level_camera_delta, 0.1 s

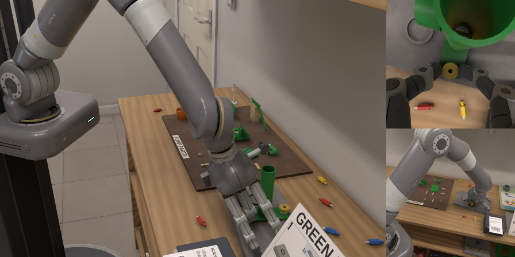R 120 613 775, 31 94 15, 34 4 -94, 23, tips 0 -25 175, 30 121 160, 0 21 177, -30 119 162. Camera 675, 0 46 89, 100 0 0

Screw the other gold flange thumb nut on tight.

R502501497500455500496t500503499i500503498m500495499r500505495
